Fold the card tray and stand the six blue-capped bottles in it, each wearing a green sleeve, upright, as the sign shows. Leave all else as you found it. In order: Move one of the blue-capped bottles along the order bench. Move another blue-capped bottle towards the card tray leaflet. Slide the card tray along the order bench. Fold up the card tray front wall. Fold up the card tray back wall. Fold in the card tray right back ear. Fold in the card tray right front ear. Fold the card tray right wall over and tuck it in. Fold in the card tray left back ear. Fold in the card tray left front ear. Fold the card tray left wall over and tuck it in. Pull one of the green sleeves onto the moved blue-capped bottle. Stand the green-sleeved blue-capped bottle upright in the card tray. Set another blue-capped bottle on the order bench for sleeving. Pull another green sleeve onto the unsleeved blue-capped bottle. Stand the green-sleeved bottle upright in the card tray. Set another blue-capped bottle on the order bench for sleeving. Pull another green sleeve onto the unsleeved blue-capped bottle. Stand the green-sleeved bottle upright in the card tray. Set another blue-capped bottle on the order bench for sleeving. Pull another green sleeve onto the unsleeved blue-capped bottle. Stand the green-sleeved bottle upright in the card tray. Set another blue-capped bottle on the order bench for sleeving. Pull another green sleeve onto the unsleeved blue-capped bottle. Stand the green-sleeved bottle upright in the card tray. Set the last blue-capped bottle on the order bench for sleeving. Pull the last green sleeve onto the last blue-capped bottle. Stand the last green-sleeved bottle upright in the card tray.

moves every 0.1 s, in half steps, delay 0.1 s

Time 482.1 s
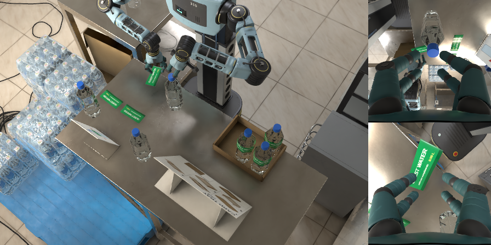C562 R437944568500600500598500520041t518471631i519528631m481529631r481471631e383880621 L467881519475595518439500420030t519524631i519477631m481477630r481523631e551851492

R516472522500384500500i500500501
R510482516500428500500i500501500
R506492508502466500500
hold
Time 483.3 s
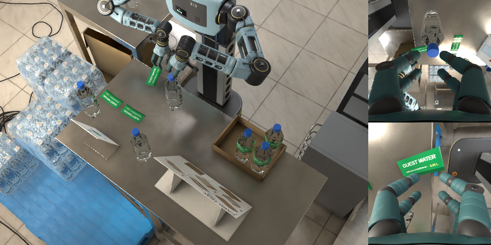C562 R443946576480595477557530576030t518477631i519524631m481524631r481477631e385882618 L467881519475595518439500421030t519524631i519477631m481477630r481523631e551851492

R530548542430494546500t500502499i500496499m500496499r500503499e574596532
R514542538434488540500e560574558
R500540536438484538500t500503499i500497499m500497499r500503499e544552572
R492540536442480536500t500502500r500502500e536538574
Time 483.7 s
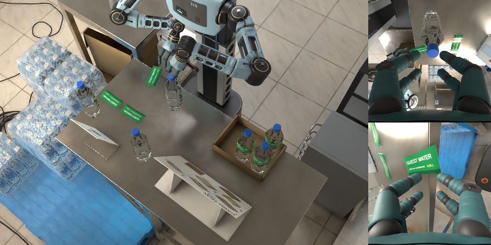C562 R447954581458570443541571557022t518481630i519519630m481519630r481481630e397898623 L467881519475595518439500421030t519524631i519477631m481477630r481523631e551851492

R488542534444480536500e536532574
R486540534444478536500t500498501i500502501m500502501r500498501e534528570
R480536530448474532500t500500501i500498500m500498500r500501500e526518568
R474530530450472526500t500499501i500502501m500502501r500499501e518506564
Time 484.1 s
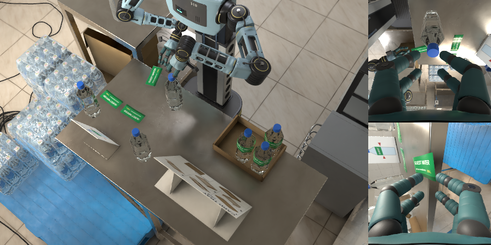C562 R445959585454545423524589538021t518482630i519518630m481518630r481482630e401902632 L467881519475595518439500420030t519524631i519477631m481477630r481523631e551851492

R468526528454470522500i500500501m500500501e512500560
R466522526458470520500e512498550
R474516520470476514500e508500536
R486508510482486508500e504500520
